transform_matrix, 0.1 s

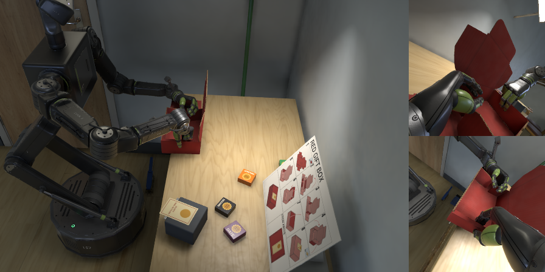R 501 -148 836, 0 -15 -99, 5 99 -15, 5, tips 16 52 121, 23 70 125, 6 72 124, -10 43 56, -22 42 51. L 515 59 849, 0 -99 -14, -95 4 -29, 5, tips 17 -39 123, 24 -58 125, 7 -60 125, -10 -41 65, -22 -40 59. Base. Camera 641 -1244 1888, -2 74 -67, 100 5 2
right matrix: -0.999 0.055 -0.003 0.501 0.054 0.987 -0.151 -0.148 -0.005 -0.151 -0.988 0.836; gripper: 0.005; thumb: 0.016 0.052 0.121; index: 0.023 0.070 0.125; middle: 0.006 0.072 0.124; ring: -0.010 0.043 0.056; little: -0.022 0.042 0.051
left matrix: -0.297 -0.955 0.000 0.515 -0.130 0.040 -0.991 0.059 0.946 -0.294 -0.136 0.849; gripper: 0.005; thumb: 0.017 -0.039 0.123; index: 0.024 -0.058 0.125; middle: 0.007 -0.060 0.125; ring: -0.010 -0.041 0.065; little: -0.022 -0.040 0.059
base: 0.000 0.000 0.000

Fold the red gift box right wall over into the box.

right matrix: -0.999 0.053 -0.014 0.501 0.054 0.982 -0.183 -0.149 0.004 -0.184 -0.983 0.828; gripper: 0.000; thumb: 0.018 0.066 0.113; index: 0.021 0.055 0.120; middle: 0.006 0.057 0.119; ring: -0.010 0.043 0.057; little: -0.021 0.042 0.051
left matrix: -0.278 -0.961 0.000 0.515 -0.122 0.035 -0.992 0.059 0.953 -0.276 -0.127 0.841; gripper: 0.008; thumb: 0.015 -0.036 0.124; index: 0.024 -0.059 0.125; middle: 0.006 -0.059 0.125; little: -0.021 -0.040 0.059
